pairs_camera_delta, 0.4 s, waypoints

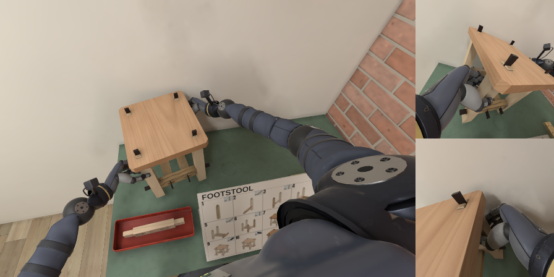R -113 -105 849, -81 47 36, -18 -77 61, 31, tips 15 24 124, 21 69 126, 3 71 125, -13 68 121, -28 67 109. L -218 108 684, 83 -1 55, 38 73 -57, 30, tips 14 -24 124, 19 -69 126, 4 -69 126, -13 -68 122, -28 -64 109. Base. Head -32 52. Camera 833, 0 -61 -79

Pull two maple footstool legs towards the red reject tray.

R: position x=+1 y=-1 z=-5 rotation rx=+0.0 ry=-0.2 rz=-0.3 grip=-14 thumb thumb_x=+8 thumb_y=+32 thumb_z=-12 index index_x=-1 index_y=-22 index_z=-8 middle middle_x=+0 middle_y=-9 middle_z=-3 ring ring_x=+1 ring_y=-3 ring_z=-1 little little_x=+0 little_y=+0 little_z=+0 | L: position x=+0 y=+0 z=-4 rotation rx=+0.3 ry=+0.1 rz=-0.1 grip=-15 thumb thumb_x=+7 thumb_y=-35 thumb_z=-13 index index_x=+1 index_y=+21 index_z=-7 middle middle_x=+0 middle_y=+11 middle_z=-3 ring ring_x=+1 ring_y=+5 ring_z=-1 | base forward=+0 left=+0 turn_left=+1.5
